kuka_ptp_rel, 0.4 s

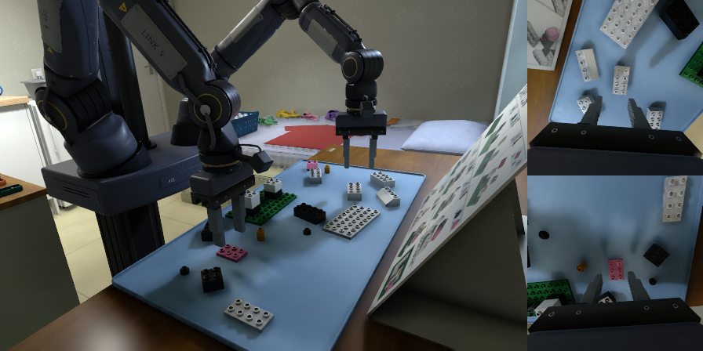R joints -7 40 -7 108 -27 36 25, 445 -190 51, 0 0 -100, -2 -100 0, 46. L joints 3 49 10 82 -34 56 -44, 551 180 78, 0 0 -100, -93 -36 0, 46. Torso joints 472. Base. Camera 801 -587 346, -53 77 -34, 83 55 -7

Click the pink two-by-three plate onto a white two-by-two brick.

R: PTP_REL {A1 -0.09, A2 2.81, A3 -1.25, A4 -0.37, A5 -0.80, A6 -2.64, A7 1.18}
